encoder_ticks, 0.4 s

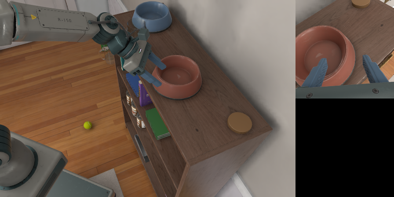R joints 46 11 14 108 -58 42 -92, 449 -401 730, 13 -72 -69, -99 -14 -3, 65. Torso joints 503. Camera -38 -557 1280, 56 23 -80, 37 -93 -1
2567,2173,2202,3271,1384,2526,1003,65,503

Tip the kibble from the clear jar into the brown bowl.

2517,2069,2241,3377,1358,2477,1006,94,503
